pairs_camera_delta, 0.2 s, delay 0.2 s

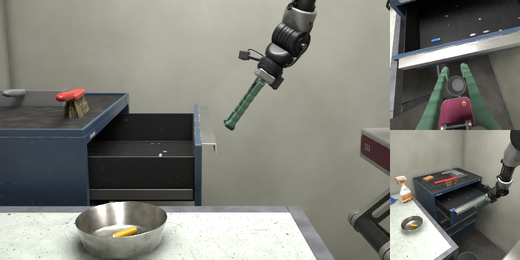R 96 -22 1163, -57 80 16, 0 -20 98, 30. Camera 329, 0 -98 -20

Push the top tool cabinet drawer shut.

position x=-24 y=+14 z=+47 rotation rx=+0.2 ry=+0.1 rz=+0.0
